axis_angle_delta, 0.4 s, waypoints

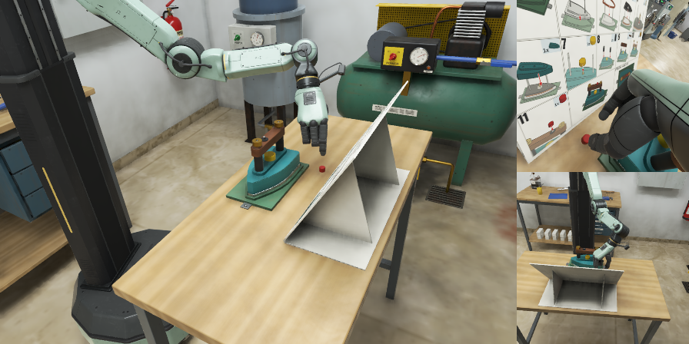R 767 -45 906, 14 1 -99, 7 -100 0, 16, tips 20 32 149, 20 80 150, 8 53 90, -13 49 80. Base. Camera 810 -1003 1433, -20 82 -54, 98 20 -7

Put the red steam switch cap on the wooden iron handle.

position: -0.1 0.0 -6.7; rotation: 0.62 -0.11 0.78 0.4; gripper: 1.6; thumb: 0.0 0.0 0.0; index: 0.0 0.1 0.0; middle: 0.0 -0.1 0.0; ring: 0.0 0.0 0.0
base: 0.0 0.0 0.0
